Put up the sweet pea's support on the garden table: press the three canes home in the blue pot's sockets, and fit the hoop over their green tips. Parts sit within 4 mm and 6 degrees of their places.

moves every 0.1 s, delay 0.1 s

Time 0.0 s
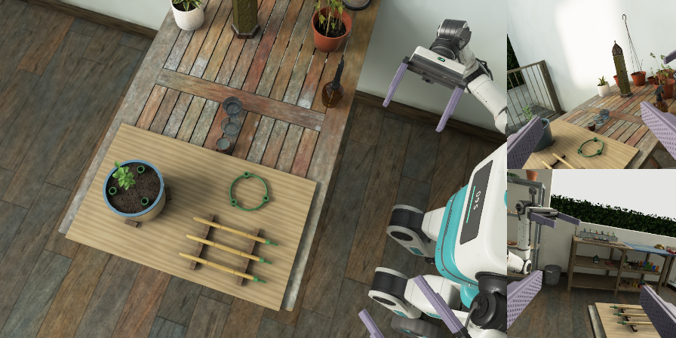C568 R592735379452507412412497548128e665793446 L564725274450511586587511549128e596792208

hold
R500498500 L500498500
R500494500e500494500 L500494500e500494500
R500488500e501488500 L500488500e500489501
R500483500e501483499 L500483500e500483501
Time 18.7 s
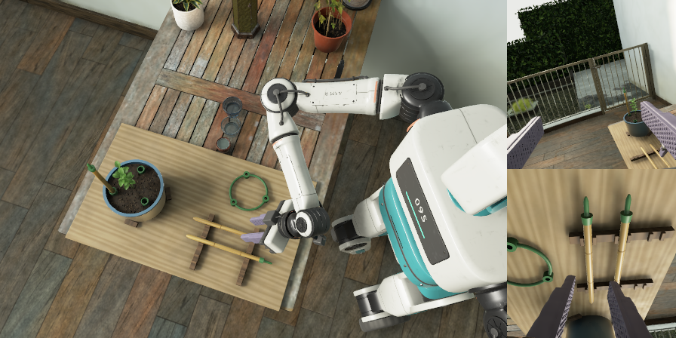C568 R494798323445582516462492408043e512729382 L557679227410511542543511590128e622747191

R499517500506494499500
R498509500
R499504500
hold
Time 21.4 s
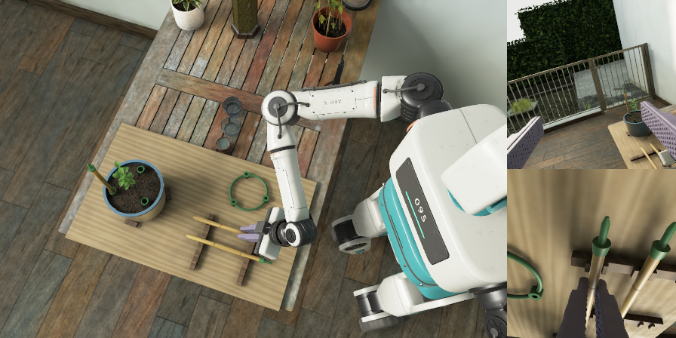C568 R487811325445582518468500405010e513732383 L557679227410510542543511590128e622747191

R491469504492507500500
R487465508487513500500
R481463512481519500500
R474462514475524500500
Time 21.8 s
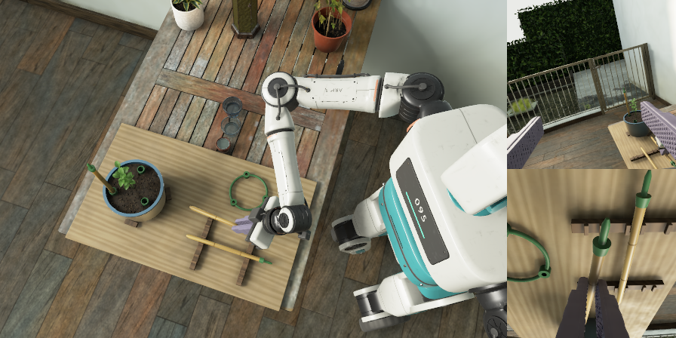C568 R481796329448584512451482415010e513725395 L557679227410510542543511590128e622747191

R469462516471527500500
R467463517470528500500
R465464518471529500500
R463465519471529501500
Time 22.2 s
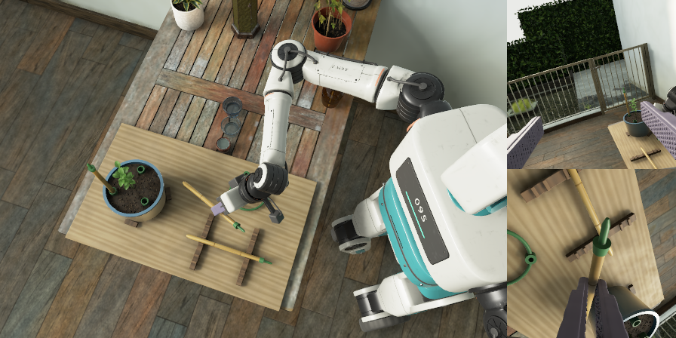C568 R467779336449586495423452458010e519722413 L557679228410510542543511590128e621747191

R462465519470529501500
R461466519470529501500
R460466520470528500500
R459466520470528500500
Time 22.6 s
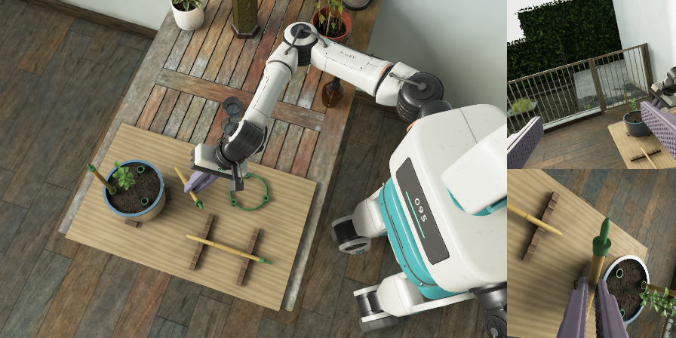C568 R450764345443580481418446519010e526721423 L557679227410510542543511590128e622747191

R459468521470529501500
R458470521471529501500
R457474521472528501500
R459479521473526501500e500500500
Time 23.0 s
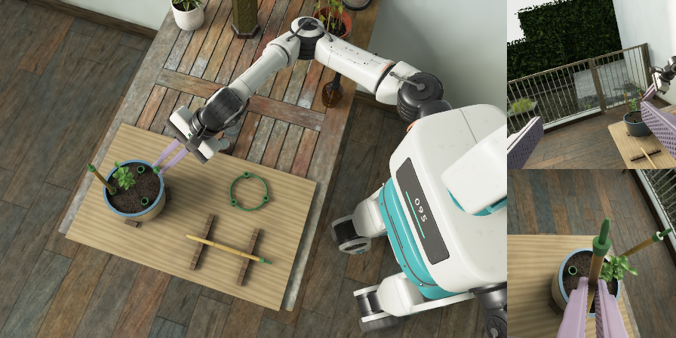C568 R432751355432569475439467572010e528722425 L557679227410510542543511590128e622747191

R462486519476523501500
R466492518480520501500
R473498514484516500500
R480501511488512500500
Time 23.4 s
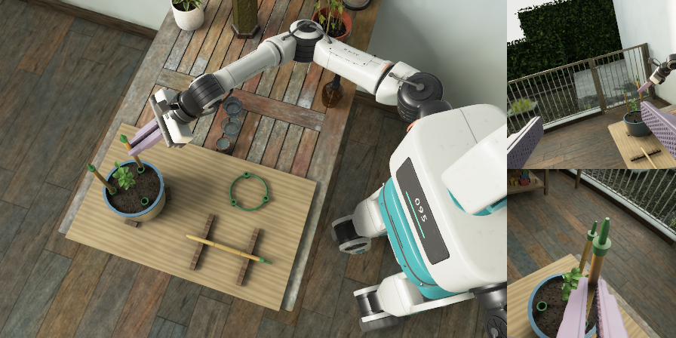C568 R417747363424560476465493594010e527723424 L557679227410510542543511590128e621747191

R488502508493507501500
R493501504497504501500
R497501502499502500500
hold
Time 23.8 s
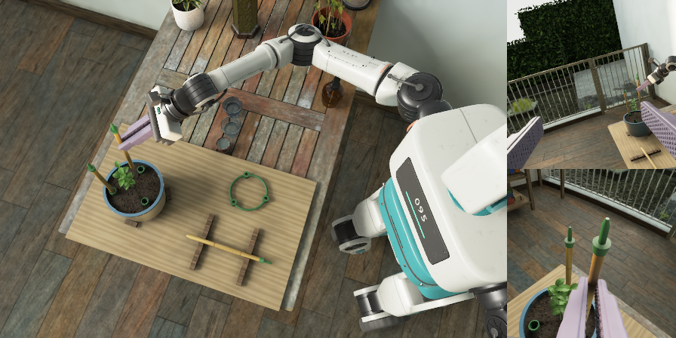C568 R413747365422558478473500596010e526724423 L557679227410510542543511590128e621747191

hold
hold
R502501501501500498500
R504502501501500495500
R505505500501500495500
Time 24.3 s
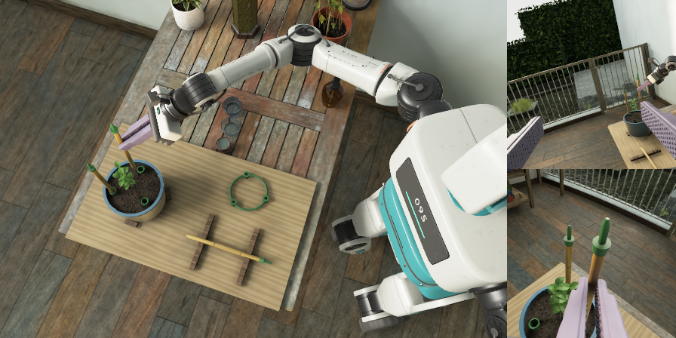C568 R414748366424561478473500596010e526724422 L557679227410510542543511590128e621747191

R504510500501500496500
R502515500
R500518500
R500522500
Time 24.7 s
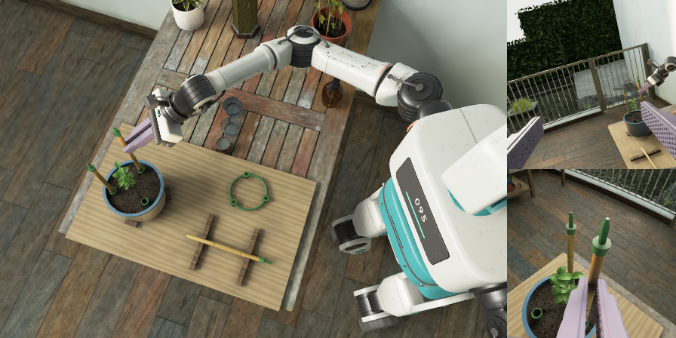C568 R415754366426564479473500596010e526725422 L557679227410510542543511590128e621747191

R500525500
R500526500
R500526500
R501524500501500499500
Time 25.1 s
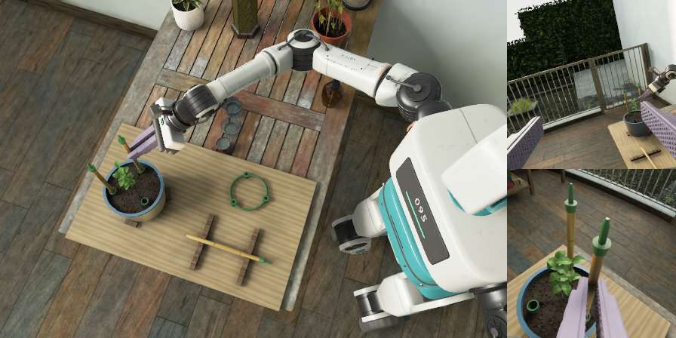C568 R415765366426564479473500596010e527729422 L557679227410510542543511590128e621747191

R501519500501500498500
R501516500501500497500
R501519501
R501520501501500496500
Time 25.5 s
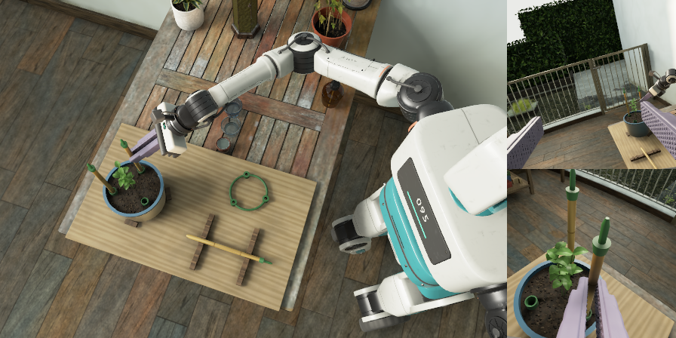C568 R415767365426563479472500596010e527730421 L557679227410510542543511590128e621747191

hold
hold
R501512501501500497500
R501506501500500498500
R500502501
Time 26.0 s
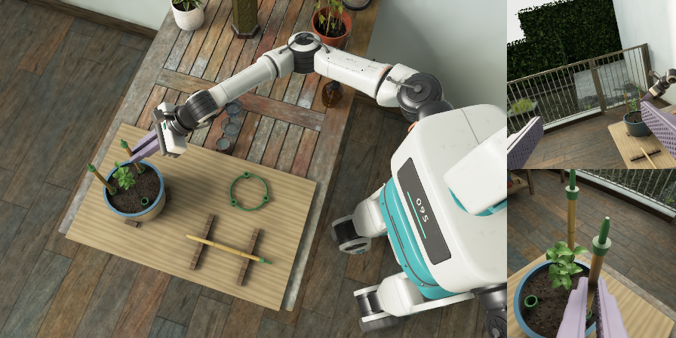C568 R415767366425563479473500596010e527731422 L557679227410510542543511590128e622747191

R500498500500500499500
R500497500
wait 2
R500499500500500500513
R500501500
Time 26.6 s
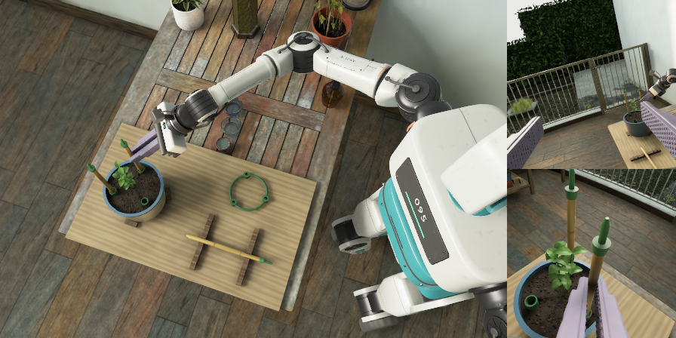C568 R415767366426564479472500596010e527730422 L557679227410511542543511590128e622746191

hold
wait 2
R501501500
hold
hold
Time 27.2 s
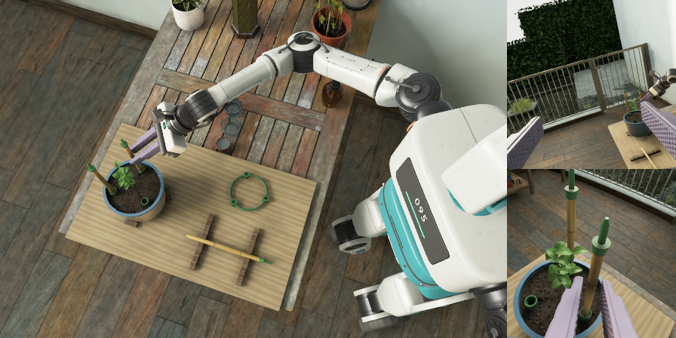C568 R415767366426564479472500596023e527730422 L557679227410510542543511590128e621747191

R503498501
R507495502
R513491502501499500500
R520488502503497499500
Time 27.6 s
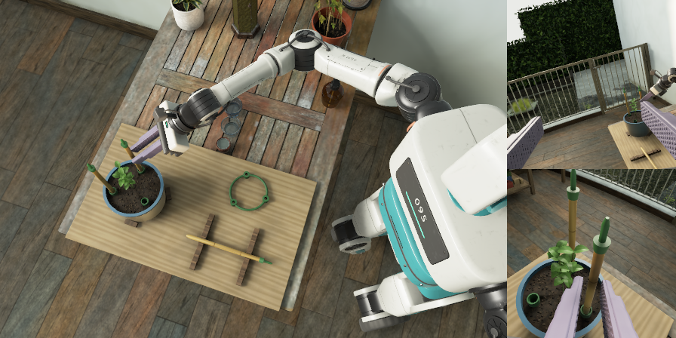C568 R418765366426564479472500596023e529730424 L557679227410510542543511590128e621747191

R530488497507493499500
R537490491513487500505
R542496483519481500500
R544503477524476500509
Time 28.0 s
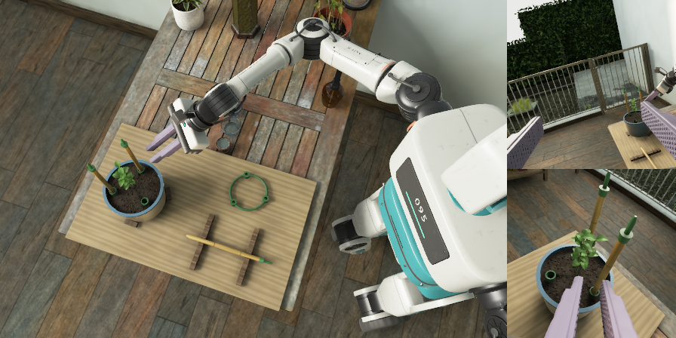C568 R434761362430568478455482587028e533726430 L557679228410510542543511590128e621747191

R545509472527472499500e495490497
R545513469529470499504
R544516467530470500500
R543518466529470499504
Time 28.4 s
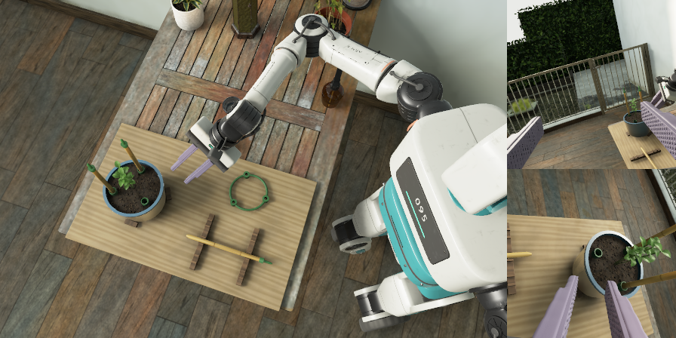C568 R453766349440578481425453546036e529723427 L557679227410510542543511590128e621747191

R541519466529470499500
R539520467529471499500
R538522467529471500500
R537523467529471500500
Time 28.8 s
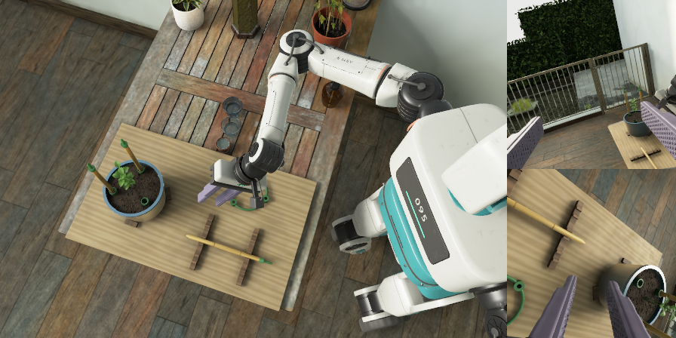C568 R471775334447585492417447485040e520724413 L557679227410511542543511590128e621747191

R535525467529471499500
R533527468528471499500
R530529469528471500500
R526530471527472500500
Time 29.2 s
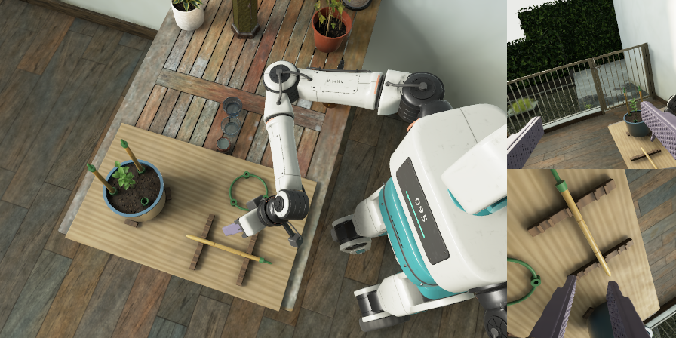C568 R485787319448585507436467431040e512725389 L557679227410511542543511590128e621747191

R519531475525475499500
R512532481522478499500
R505529488516483500500
R500523493510488500500
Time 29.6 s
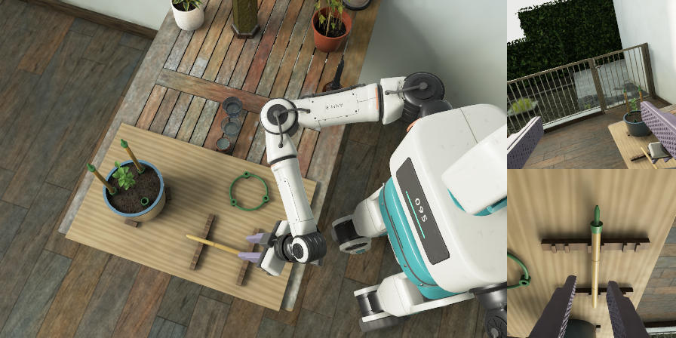C568 R490800310444581518463495407040e512727370 L557679227410511542543511590128e621747191

R498515497505494499500
R498509499502498499500
R499504499500499500500
hold
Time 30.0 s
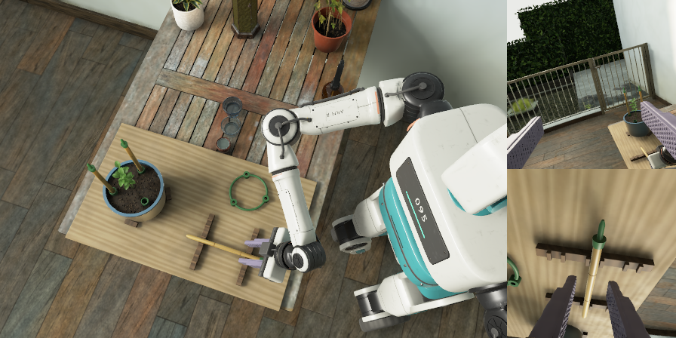C568 R490805310444581518469500405040e512729367 L557679227410511542543511590128e621747191

R500500501500500500500
hold
R499500500
R496505501
R492511502500500500496
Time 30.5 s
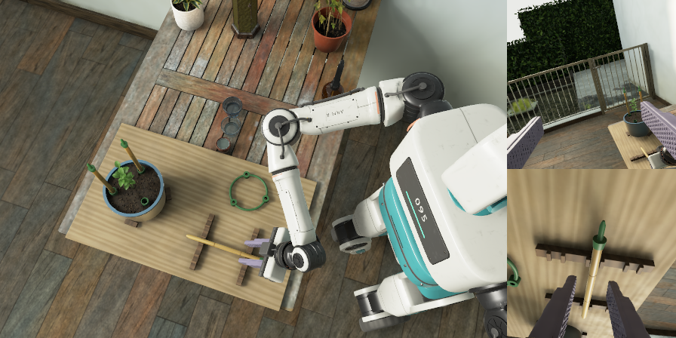C568 R489805310444581518469500405040e512729368 L557679227410510542543511590128e621747191

R488517504
R487520504500500500492
R490517504
R493511502
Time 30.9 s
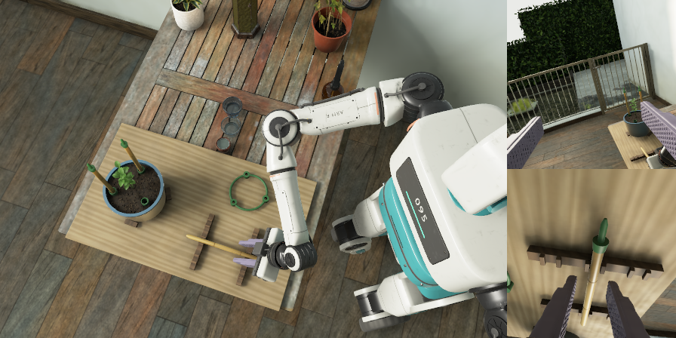C568 R484813312444581519469501405032e513732368 L557679227410510542543511590128e621747191

R496505501
hold
hold
R500500500499500500468
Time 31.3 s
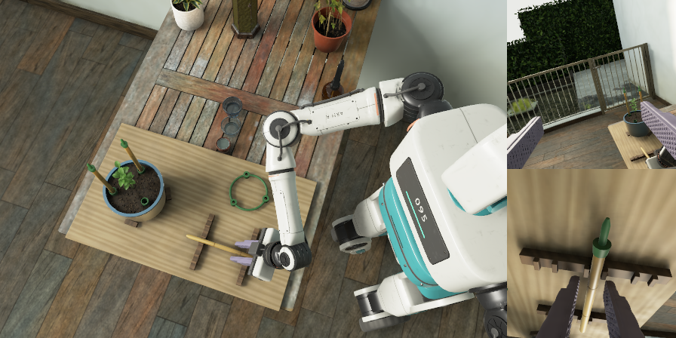C568 R483815312444581519469500405032e513732369 L557679227410510542543511590128e621747191

hold
hold
hold
hold
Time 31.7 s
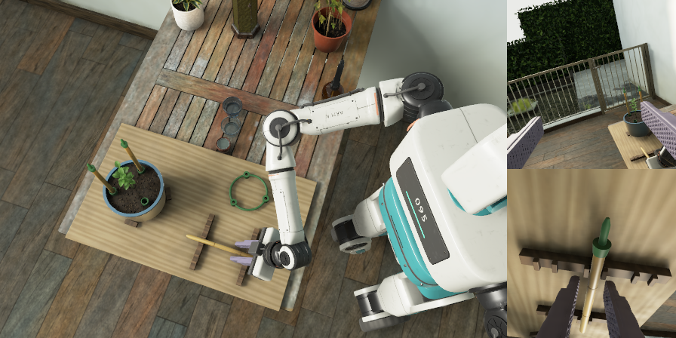C568 R483815312444581518469500405015e513732369 L557679227410510542543511590128e621747191

hold
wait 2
R500496500
R500491500
R499484500497503499500
